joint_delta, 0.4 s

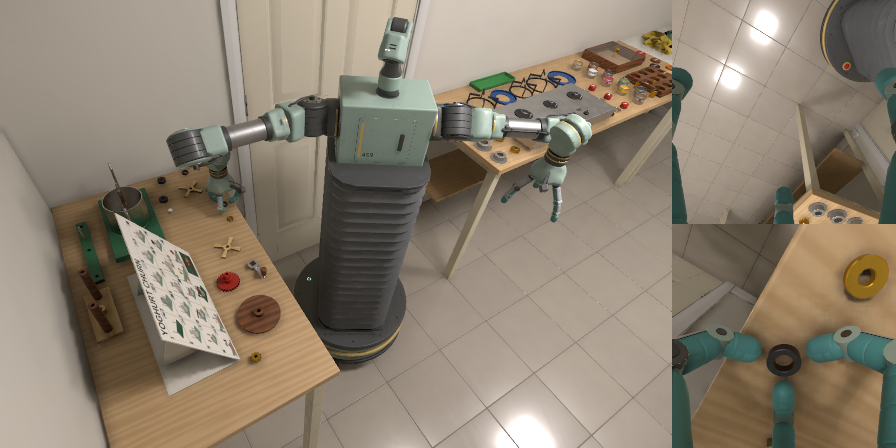R joints 99 55 127 127 100 61 32, 21 -522 1, 0 0 -100, 53 -85 0, 38, tips 0 -27 132, 23 13 132, -24 13 132. L joints 134 97 -102 133 -137 156 -115, 241 441 286, 1 0 -100, 0 -100 0, 142, tips 0 82 147, 71 -41 147, -71 -41 147. Torso joints 431. Base. Camera 1122 -224 1113, -68 7 -73, 3 100 7

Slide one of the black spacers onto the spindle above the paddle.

R498501504499503499499492t500504500i496498500m504498500 B500500500
